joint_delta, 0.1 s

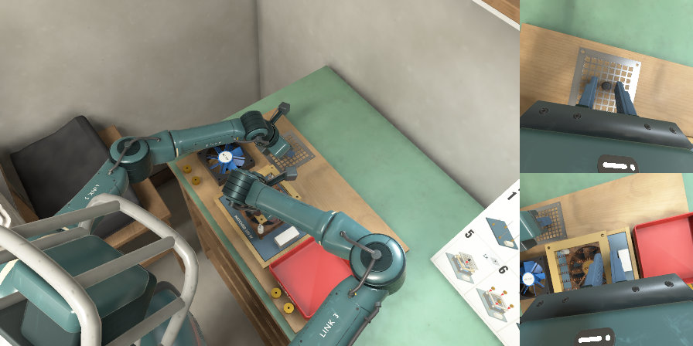R joints 102 15 -102 103 -108 91 113, 484 -39 935, 45 -21 -87, -42 -91 0, 15. L joints 81 12 -93 49 -102 52 16, 696 64 834, 46 -21 -86, -42 -91 0, 32. Torso joints 334. Base. Camera 39 -272 1854, 45 30 -84, 51 -86 -3

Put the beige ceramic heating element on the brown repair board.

R502550494510490483465485 L529510508523508530507500 B500500500
